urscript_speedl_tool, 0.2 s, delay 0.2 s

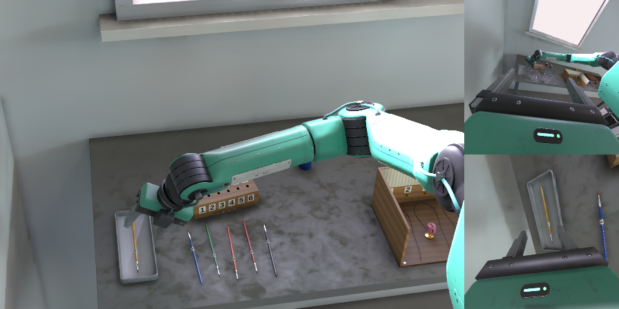R -171 1172 1174, -50 85 18, 87 49 10, 64. L -88 817 524, 3 13 99, 99 -15 -1, 110. Camera 1260, 1 64 77, 100 -1 0

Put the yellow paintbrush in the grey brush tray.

speedl(in_tool([0.006, -0.015, -0.067, 0.00, 0.00, 0.00]), a=5) # right
rq_move(70) # right
speedl(in_tool([0.000, 0.000, 0.000, 0.00, 0.00, 0.00]), a=5) # left
rq_move(0) # left
